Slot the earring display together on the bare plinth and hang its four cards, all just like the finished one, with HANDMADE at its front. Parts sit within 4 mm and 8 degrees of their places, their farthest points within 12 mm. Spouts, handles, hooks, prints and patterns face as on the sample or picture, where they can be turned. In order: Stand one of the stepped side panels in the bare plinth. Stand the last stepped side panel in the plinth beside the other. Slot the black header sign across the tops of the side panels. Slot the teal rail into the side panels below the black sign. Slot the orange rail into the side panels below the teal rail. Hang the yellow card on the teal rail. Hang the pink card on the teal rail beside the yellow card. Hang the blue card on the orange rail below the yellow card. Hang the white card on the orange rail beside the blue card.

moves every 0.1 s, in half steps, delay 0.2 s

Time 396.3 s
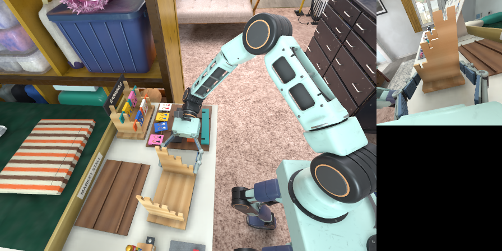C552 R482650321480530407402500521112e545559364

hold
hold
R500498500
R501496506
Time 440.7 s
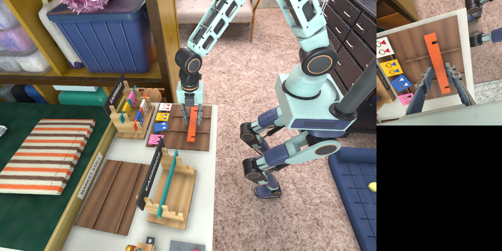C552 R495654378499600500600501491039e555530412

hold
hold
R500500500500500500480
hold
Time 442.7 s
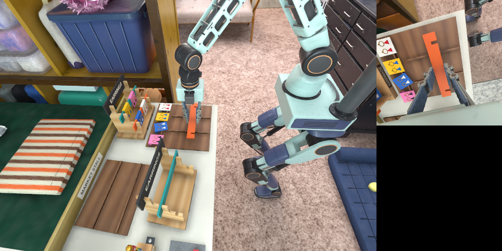C552 R495650377499600500600501491029e558528412

R532452476506502528500
R531446465506502533500
R527446454506502533500
R523450445506502533500
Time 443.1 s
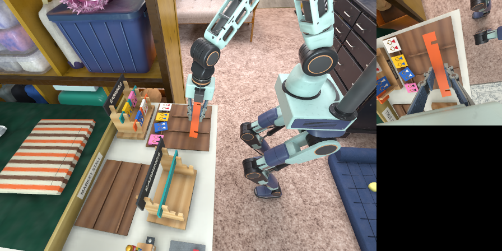C552 R500640373480598504597520489029e575518405

R515458435507504535500
R509464427507504535500
R501472422505504536500
R495478423506504537500
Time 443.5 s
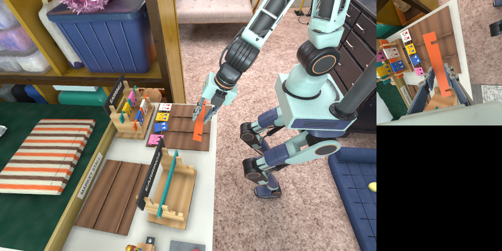C552 R504631359456589509589545489029e588514397

R492482421505502538500
R486486419504502537500
R483490418504502537500
R482496419504502537500
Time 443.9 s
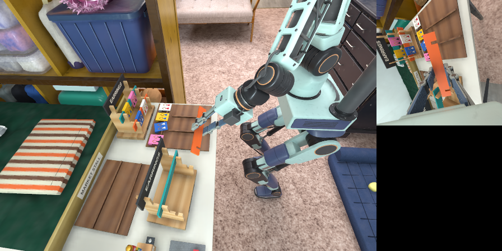C552 R502627342433573514573568490029e583517387

R482498419505502538500
R482500419505500538500e450556415
R480504420505500538500
R477508424504500537500
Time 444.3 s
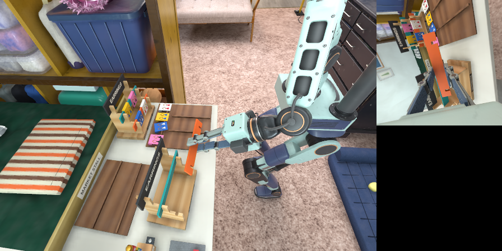C552 R498626324416551518551586492029e572527370

R478512425504500537500
R479516427504500537500
R481522435504500534500
R483528448504498529500
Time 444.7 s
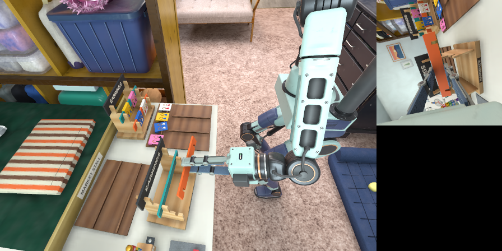C552 R494629307405526520525597494029e567544350

R489526467501498520500
R494520485500498509500
R496510497
R498504501500500500500
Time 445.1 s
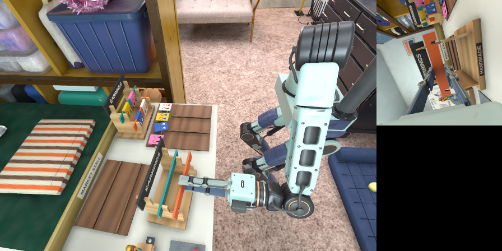C552 R491634299402510520510599496029e566557339

R500500500
hold
hold
hold
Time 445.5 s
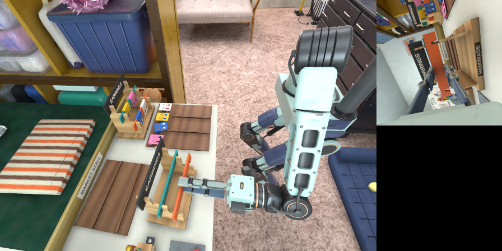C552 R491634299402510520510599496029e566558338

R500502500
R497504499501500502500
R497506499
R499506498
R499506498
R499508498
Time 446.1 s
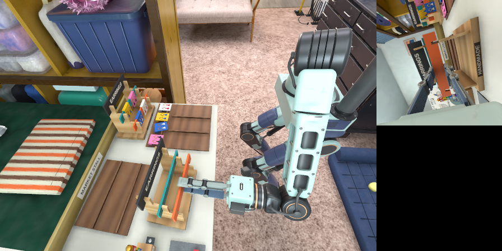C552 R491635299402509520509600497029e566559338

R500510500
R500510500
R498510501
R498514501
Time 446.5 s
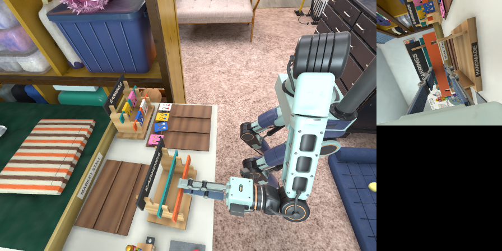C552 R491637298402509520509600497029e565560337

R498516501
R498516501
R498518501
R499518503
